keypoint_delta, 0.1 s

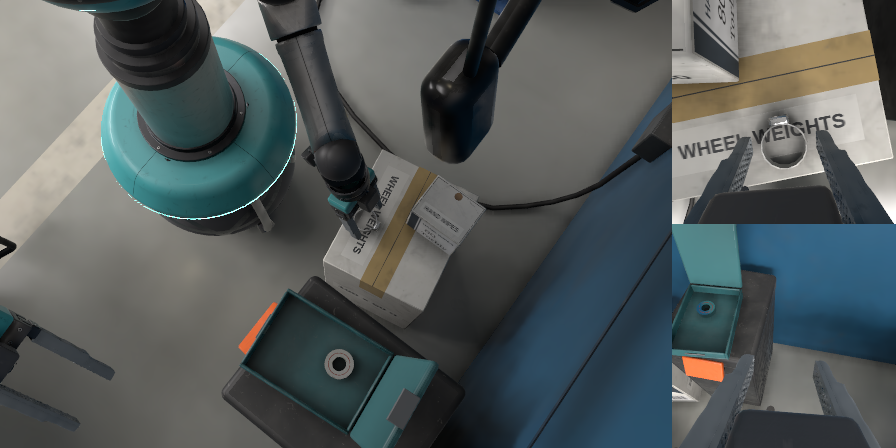R -278 739 -3, 62 68 -39, -53 -1 -85, 52. L 50 1119 300, 22 96 -15, -56 0 -83, 56. Camera 1473, 0 97 25, 100 0 0

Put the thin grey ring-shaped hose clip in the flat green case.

R500500500 L501503500
